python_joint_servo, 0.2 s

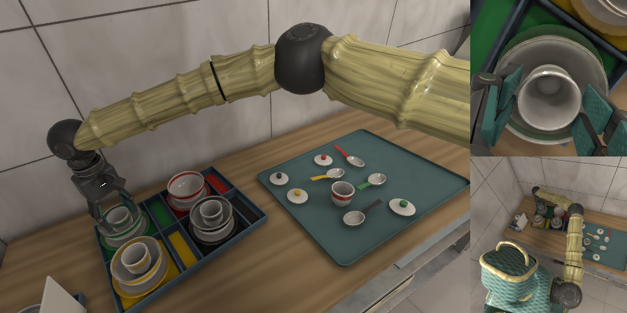R joints 97 0 70 63 105 76 -135, 860 193 90, 1 0 -100, -25 97 0, 59. Torso joints 674. Base. Camera 299 162 559, 68 -43 -59, -60 -79 -11
arm.servo_j([1.699, 0.008, 1.229, 1.097, 1.841, 1.327, -2.358])
arm.gripper.move(0.059)
torso.move(0.674)
base.move(0.000, 0.000, 0.000)

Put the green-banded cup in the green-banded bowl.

arm.servo_j([1.698, 0.008, 1.229, 1.096, 1.841, 1.328, -2.359])
arm.gripper.move(0.067)
